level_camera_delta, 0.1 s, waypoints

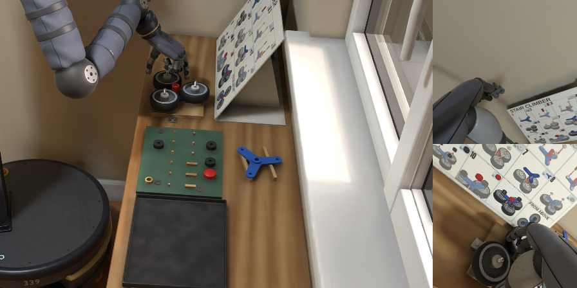R -56 988 1526, -7 100 0, 100 7 -1, 61, tips 17 -4 124, 15 100 125, 6 43 74, -10 40 66, -21 39 60. L 102 503 1656, 0 100 0, -97 0 -24, 96, tips 15 12 123, 21 -106 124, 4 -106 125, -13 -107 122, -28 -104 102. Camera 1815, 5 63 78, 100 -8 0

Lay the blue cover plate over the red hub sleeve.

R500500500500500499508t500493498i501505499m500500500r500500499l500501499 L500500500
